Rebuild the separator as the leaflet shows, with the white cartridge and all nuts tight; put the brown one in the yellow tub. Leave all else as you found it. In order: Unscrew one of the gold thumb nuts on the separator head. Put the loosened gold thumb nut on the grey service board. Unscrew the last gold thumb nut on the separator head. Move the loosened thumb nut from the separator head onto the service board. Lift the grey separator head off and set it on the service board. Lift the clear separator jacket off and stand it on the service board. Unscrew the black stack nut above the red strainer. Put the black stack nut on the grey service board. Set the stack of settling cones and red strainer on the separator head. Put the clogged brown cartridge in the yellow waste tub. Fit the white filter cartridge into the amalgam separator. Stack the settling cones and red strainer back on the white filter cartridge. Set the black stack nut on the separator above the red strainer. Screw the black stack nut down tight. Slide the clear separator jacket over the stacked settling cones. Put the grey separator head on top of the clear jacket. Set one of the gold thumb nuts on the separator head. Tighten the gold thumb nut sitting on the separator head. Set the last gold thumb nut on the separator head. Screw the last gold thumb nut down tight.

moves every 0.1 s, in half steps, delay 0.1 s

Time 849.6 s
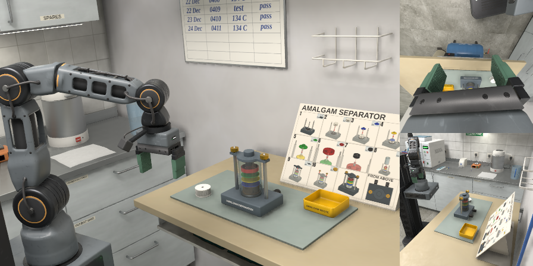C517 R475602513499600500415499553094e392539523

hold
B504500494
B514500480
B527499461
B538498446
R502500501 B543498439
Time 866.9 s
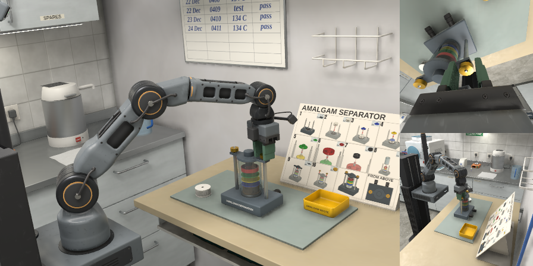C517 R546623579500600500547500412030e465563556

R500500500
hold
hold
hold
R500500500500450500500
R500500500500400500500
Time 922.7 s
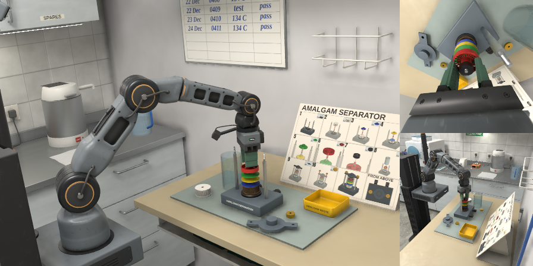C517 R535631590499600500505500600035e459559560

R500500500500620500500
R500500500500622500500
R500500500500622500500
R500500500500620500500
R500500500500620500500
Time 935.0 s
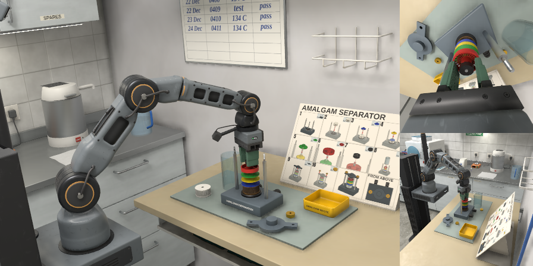C517 R535631590499600500475500597035e459559560

R500500500500462500500
R500500500500410500500
R500500500500386500500
R500500500500380500500
R500500500500378500500
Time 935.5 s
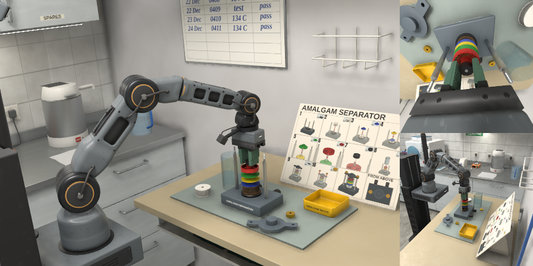C517 R535631590499600500416499554026e459559560

R500500500500380500500
R500500500500380500500
R500500500500380500500
R500500500500378500500
R500500500501378498500
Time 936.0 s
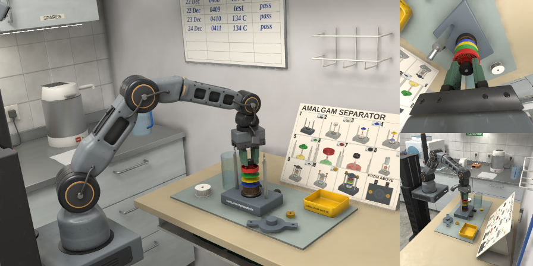C517 R535631590499600500421499439026e459559560

R500500500501380498500
R500500500500380500500
R500500500500378500500
R500498500500388500500
R500496500500430500500
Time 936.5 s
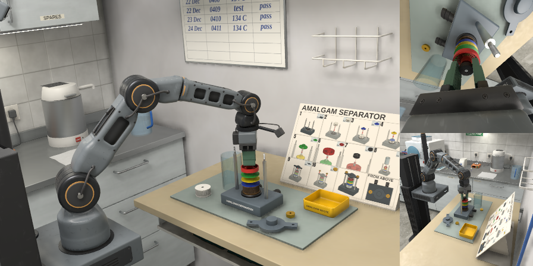C517 R535630590499600500513500401026e459559560

R500494500500472500500
R500494500
hold
hold
hold
R498478499500516500500
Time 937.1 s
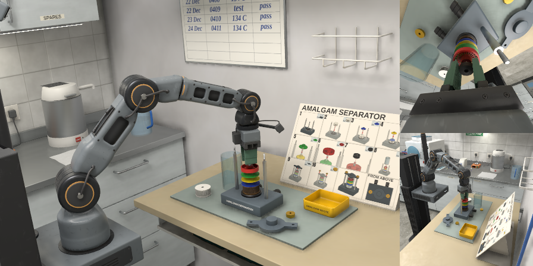C517 R535630590499600500519500402026e459559560

R493460497500534500500
R476464491500566500500
R456482485500596500500
R438508483500610500500
R425528482500612500500
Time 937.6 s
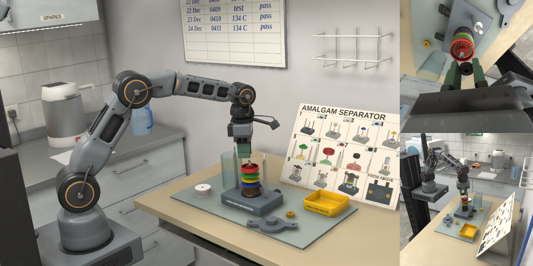C517 R529623588499600500463500407026e451552557

R419548488499612502500
R419560494499612502500
R426572504499612502500
R436578510500612500500
R450582519500612500500
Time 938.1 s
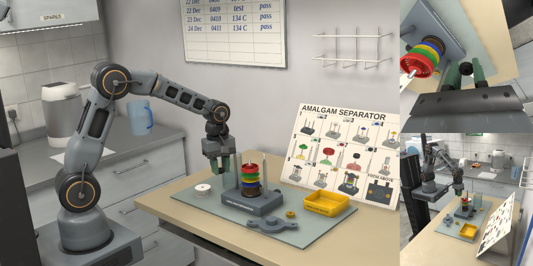C517 R508639587499600500401499485026e441547555

R461582524502614501500
R473578526502614501500
R484574524502608501500
R494566515500584500500
R498556506500554500500
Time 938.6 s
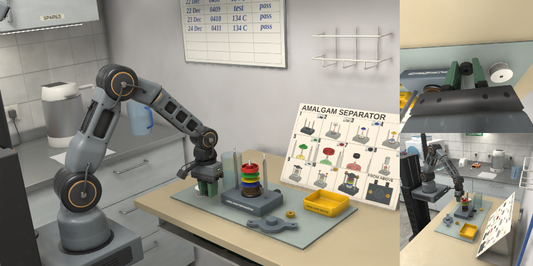C517 R500660593499600500434500575026e447552562

R499538502500528500500
R500522500
R500510500
R500506500
hold
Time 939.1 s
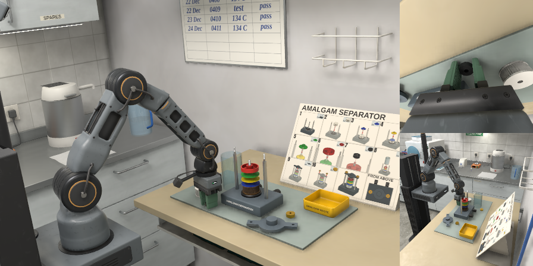C517 R500666593499600500449500586026e450554564

hold
R500504500
R500502500500498500511
hold
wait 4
R500494500500502500500
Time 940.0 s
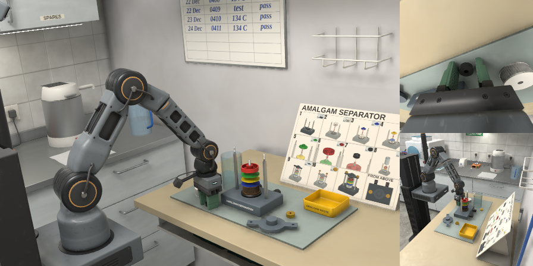C517 R500667593499600500448500586037e450554564

R502474501503506499500
R502452501506516496537
R504440500517548489500
R509440499527578485500
R512446496535592486500
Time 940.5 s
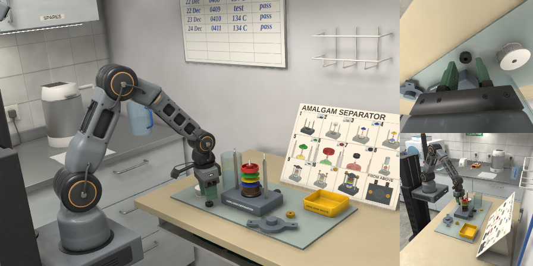C517 R501655593508599510479492598045e442548558

R517452494541594488500
R520458493546592492500
R523462490548588497500
R524470488551582502500
R525476486552574505500
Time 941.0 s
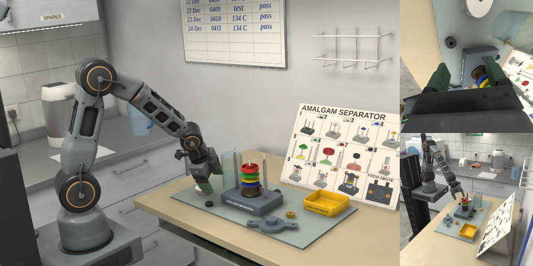C517 R506644591532589533555454570074e432543549

R523480485549564506500
R523484485548558508500
R522486487548554510500
R525486484557556513500
R531486480568562518500
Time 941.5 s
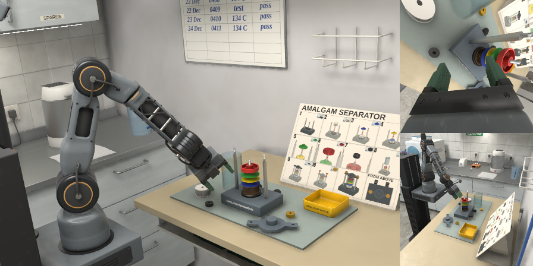C517 R512640587548573548582443505074e431542546

R535486475577564523500
R538488474580560527500
R536490473581552529500
R536492473583546530500
R525494480560532521500
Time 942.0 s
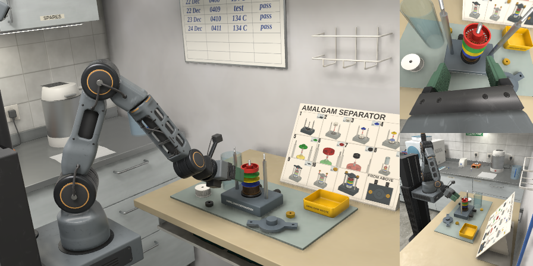C517 R523637579564543563572495431074e441545543

hold
R500500500506502502500
hold
hold
hold
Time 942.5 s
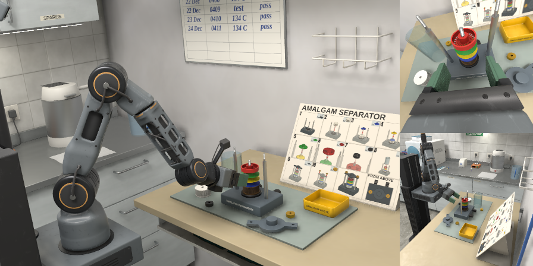C517 R523637579565541564570500429074e443546543

hold
hold
R499500502
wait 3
R513508511
R527514525
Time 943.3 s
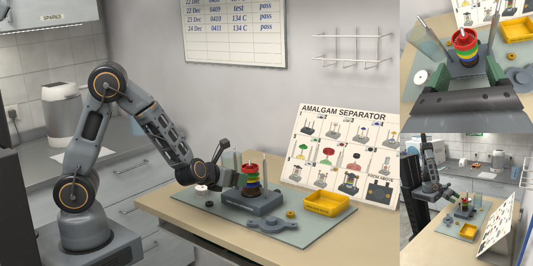C517 R523637579565541564570500429074e444547543

R535520533
R534522534
R536524535
R536522535
R531518531
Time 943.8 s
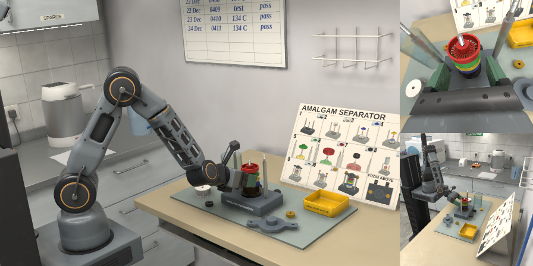C517 R533643588565541564570500429074e454552548

R525516525
R516510515
hold
hold
R498498499498500499475
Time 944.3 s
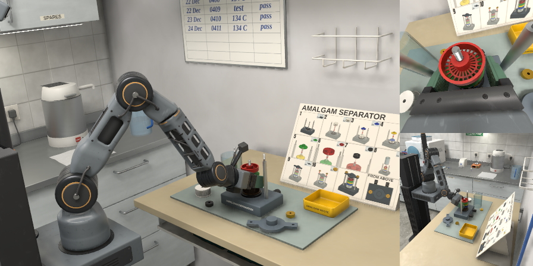C517 R537646593565541564570500429074e457555550

hold
R500500500
hold
hold
hold
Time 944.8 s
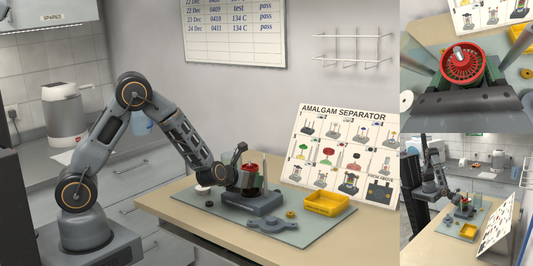C517 R537646592565541564570499429060e457555550

hold
hold
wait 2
R500476500
R498450499
R498432499
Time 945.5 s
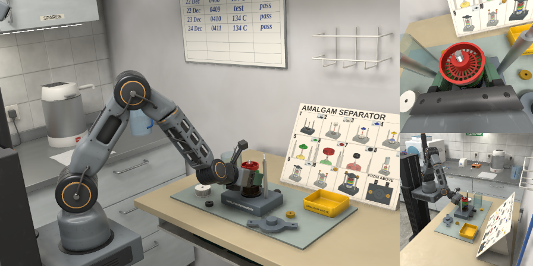C517 R537641592565541564570499429059e453552550

R498428499
R498430499
R496436499
R485452483500498500500
R471468463500496500500
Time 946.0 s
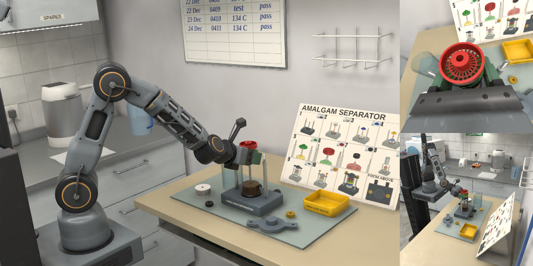C517 R536624591565541564571499429059e442546547

R467482436500492500500
R475498420499490502500
R495522412499488502500
R515542411500486500500
R535558419500488500500
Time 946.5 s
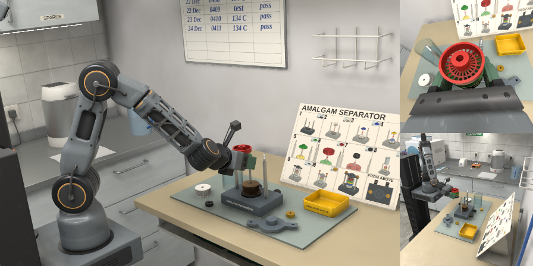C517 R532626571558541570577500436059e442546539

R545564427500490500500
R548570437500490500500
R549576446500488500500
R545580455500488500500
R538578468500488500500
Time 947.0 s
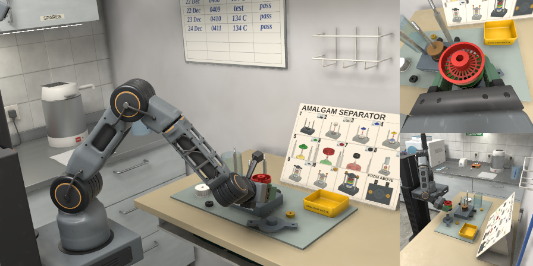C517 R544645555550541576584500445059e464561529

R522566481500492500500
R509548493500496500500
R500530500
R499520502
R500510500
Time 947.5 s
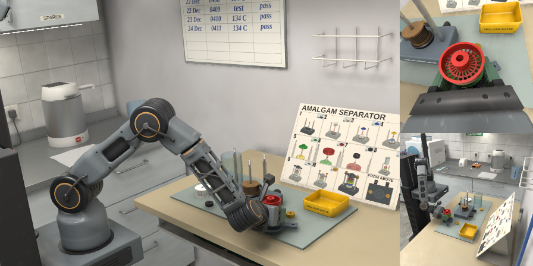C517 R547657553547541579586500449059e472570526

hold
hold
hold
R500502500499500502511
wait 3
R497498497
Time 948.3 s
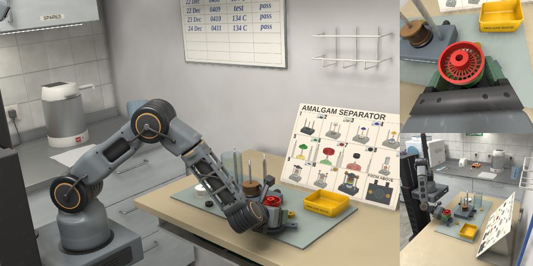C517 R547657553546541579586501449070e472570526

R486488480
R476478461498500499500
R470474450497502501500
R466474455494506504500
R450470479488512508500
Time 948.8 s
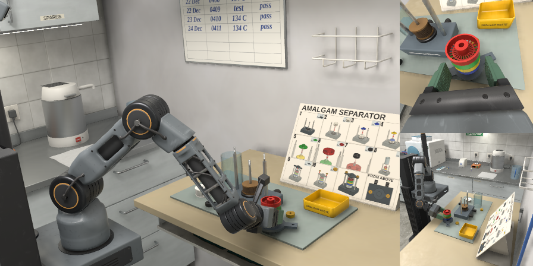C517 R540651542548545575584500446070e466564522

R434462509480518512500
R431458544480518514500
R439458569484516513500
R456462586487514512500
R472464594487512510500
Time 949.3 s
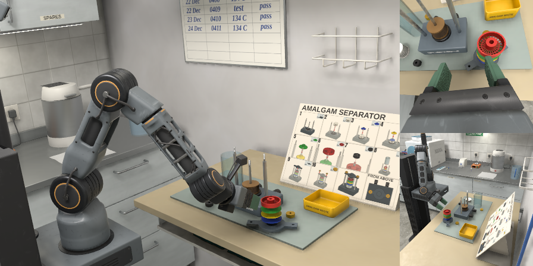C517 R526642555552560561576500435070e445547534

R490466599490510509500
R500470599493508508500
R509474593495508507500
R512480580496506505500
R508488546
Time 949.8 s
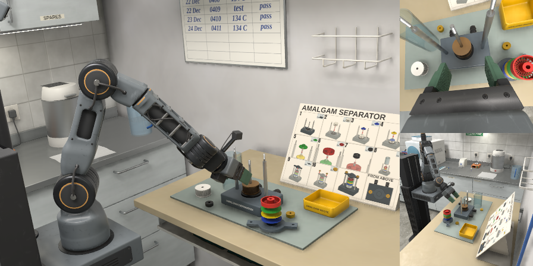C517 R526635580553567552570500429070e437544544

R504494517
R500498500
hold
hold
hold
hold
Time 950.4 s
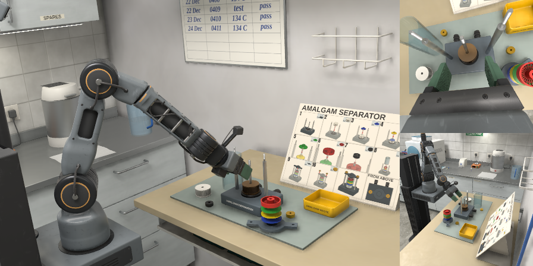C517 R526634582553567552570500429070e437544545

R501502498
hold
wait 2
R511512511
R520526521
R528534528
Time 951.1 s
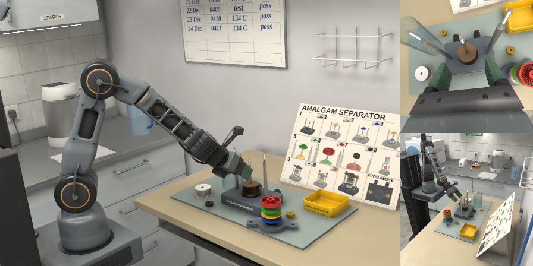C517 R528637584552568552570500429070e440545546

R528536528
R530536529
R530536529
R527532525
R520526521
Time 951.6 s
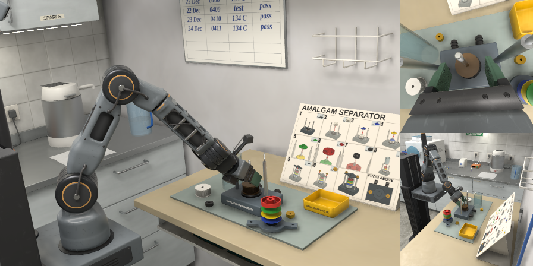C517 R535646591552568552570500429070e452552551

R510516513
R505504504
hold
R501500498500500500475
hold
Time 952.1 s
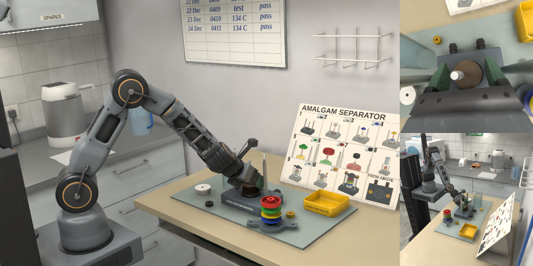C517 R538648593552568552570500429070e454553552

hold
hold
hold
hold
hold
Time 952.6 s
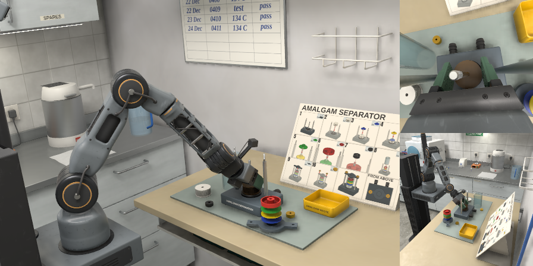C517 R538648593552568552570500429055e454553552

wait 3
R500472500
R500446500
R498430499
R498428499
R500426500
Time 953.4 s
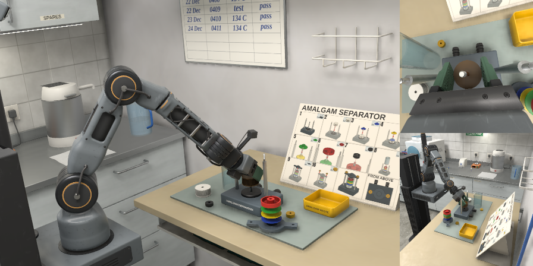C517 R537637593552568552570500429055e447548550

R500428500
R500428500500502500500
R503426497500504500500
R523422490500508500500
R550426481500514500500
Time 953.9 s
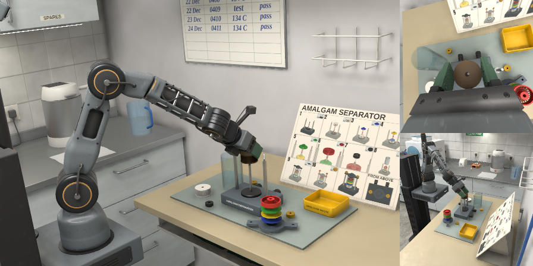C517 R538618592553568551569500428055e438544547

R575448471500516500500
R588474466500514500500
R592506462500512500500
R591530464501512498500
R583550468501510498500
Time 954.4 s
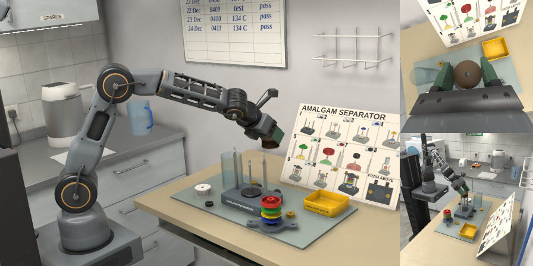C517 R559610584559568544560500420055e452551547

R575564471501508498500
R568576473501506498500
R563582475500506500500
R558584477500506500500
R552586482501506498500
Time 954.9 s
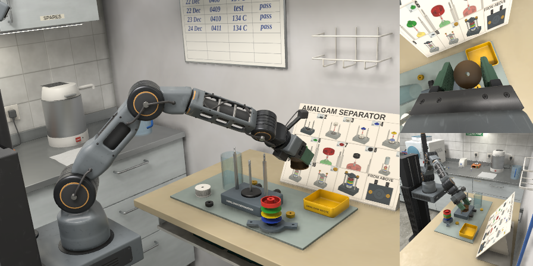C517 R580631576562568540554500416055e470566547

R545586483
R538578485500504500500
R523550492
R507518498
hold
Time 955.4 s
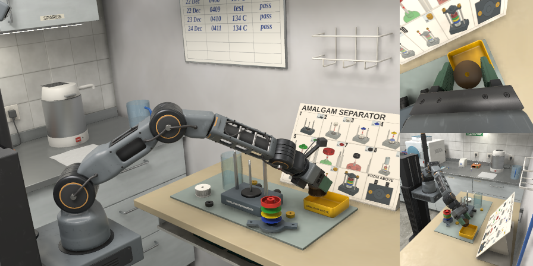C517 R588646573563568538551500414055e478578547

hold
hold
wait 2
R499500502
hold
hold
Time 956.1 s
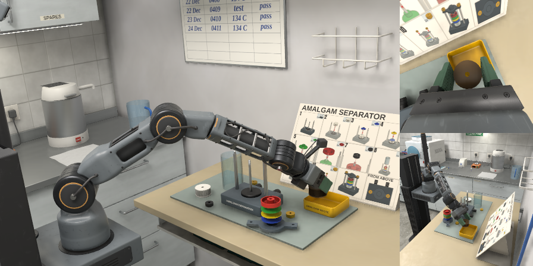C517 R588646573563568538551500414055e478578547

hold
R522500509
R541506516
R538526517
R526542510
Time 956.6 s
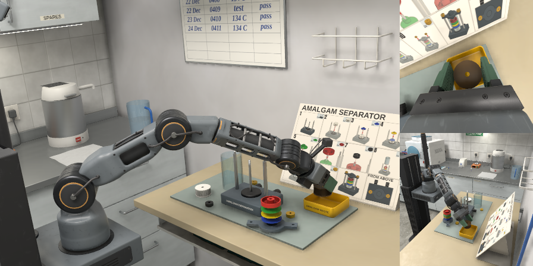C517 R594649576563568538552500414055e482586548

R513550505
R506550502
R500536500
R498522499
hold
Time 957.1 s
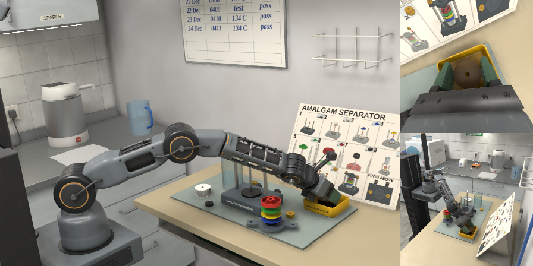C517 R595660576563568538551500414055e485594549

hold
hold
R500502500
R500504500
R500504500
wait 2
R500504500500500500510
R500504500500500500506
hold
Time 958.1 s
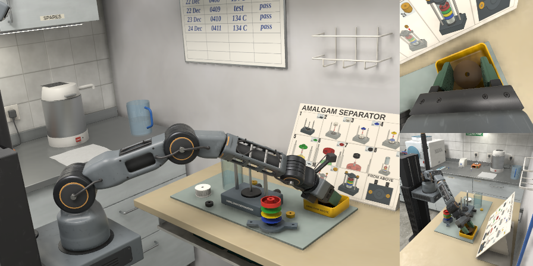C517 R595660576563567538551500414055e485594549

hold
hold
hold
R500486500
R500462500
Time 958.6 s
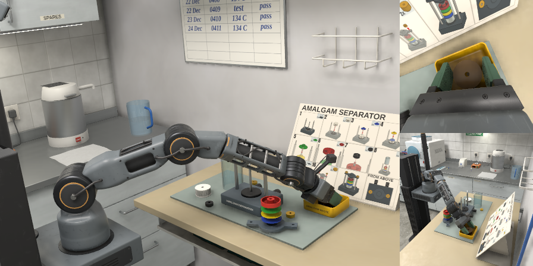C517 R595660576563568538551500414061e485594549

R496434500500498500500
R489414502500494500500
R477404504500490500511
R461406506500488500500
R447410510500488500500
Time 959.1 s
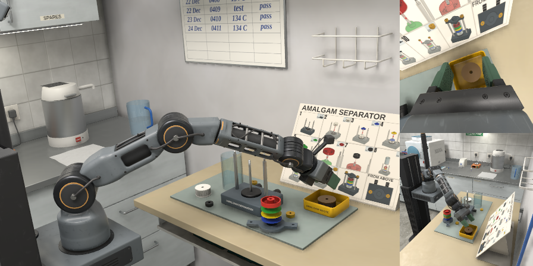C517 R592640577561567541556500417061e479580548

R435416513500488500500
R425424516499488502500
R416434519499490502500
R410444523500490500500
R404454527500488500500
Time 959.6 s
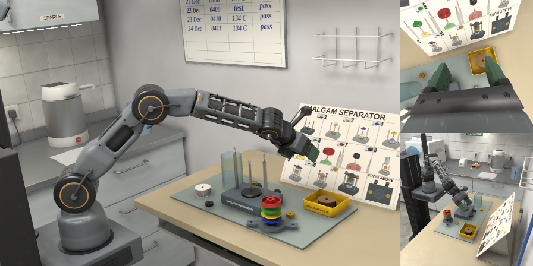C517 R571618581557567547564500423072e462558547

R401464528499488502500
R400472530499488502500
R397482533499488502500
R396492535499488502500
R398502536500488500500
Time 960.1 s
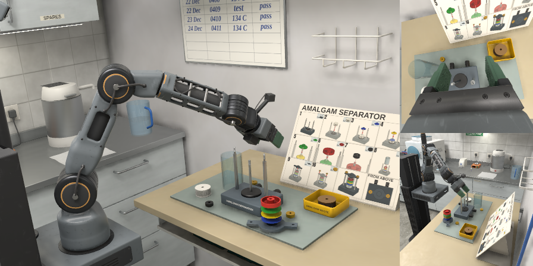C517 R546611589552567552571500430072e441545547

R398512538500488500500
R399522540499488502500
R402530542501488503500
R407540541502488501500
R411548541500488500500
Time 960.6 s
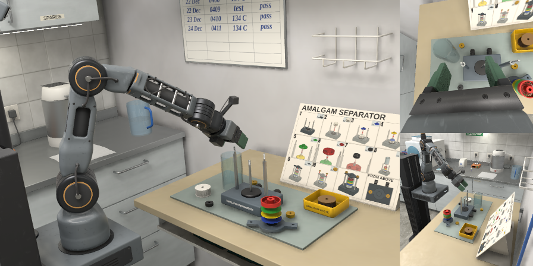C517 R520616599546567558578500437072e425541545

R416558540499488502500
R422566541499488502500
R432574538500488500500
R439582536500486500500
R452584529500486500500
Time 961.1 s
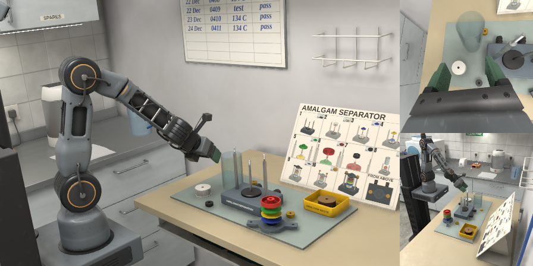C517 R499633609540567562584500446072e426541549

R469580520500486500500
R484560509500490500500
R492528503502494501500
hold
hold
